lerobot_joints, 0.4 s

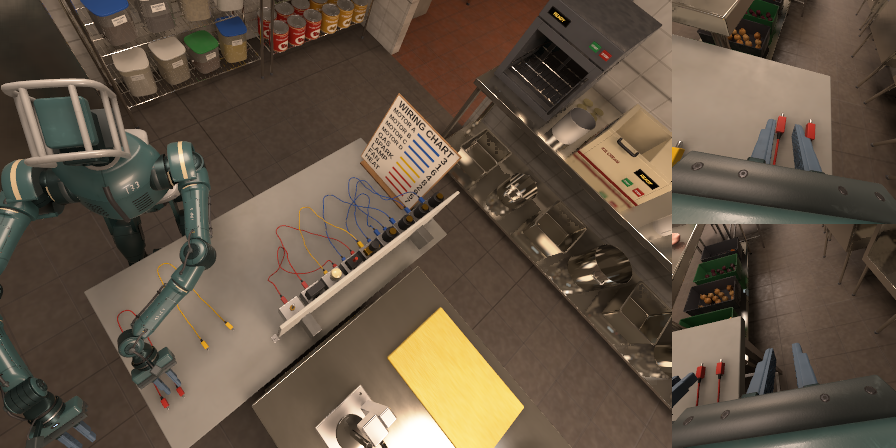R joints 95 21 -103 47 97 -38 4, 768 -157 121, 69 27 -67, 38 -93 1, 24. L joints 91 0 -106 53 52 -70 89, 697 51 51, 67 28 -68, 39 -92 0, 24. Torso joints 331. Base. Camera 728 346 1267, -34 28 -90, 28 94 19
{"right_j1.pos": 95.5, "right_j2.pos": 20.9, "right_j3.pos": -102.7, "right_j4.pos": 46.7, "right_j5.pos": 97.4, "right_j6.pos": -38.2, "right_j7.pos": 4.4, "right_grip.pos": 22, "left_j1.pos": 90.8, "left_j2.pos": 0.1, "left_j3.pos": -106.4, "left_j4.pos": 53.2, "left_j5.pos": 52.1, "left_j6.pos": -70.3, "left_j7.pos": 89.1, "left_grip.pos": 22, "t1.pos": 330.8, "forward.pos": 0.0, "left.pos": 0.0, "turn_left.pos": 0.0}

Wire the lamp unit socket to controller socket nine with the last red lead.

{"right_j1.pos": 95.5, "right_j2.pos": 20.9, "right_j3.pos": -102.7, "right_j4.pos": 46.6, "right_j5.pos": 97.4, "right_j6.pos": -38.3, "right_j7.pos": 4.4, "right_grip.pos": 22, "left_j1.pos": 86.7, "left_j2.pos": -2.2, "left_j3.pos": -106.9, "left_j4.pos": 45.5, "left_j5.pos": 50.7, "left_j6.pos": -66.3, "left_j7.pos": 87.6, "left_grip.pos": 22, "t1.pos": 330.7, "forward.pos": 0.0, "left.pos": 0.3, "turn_left.pos": 0.0}
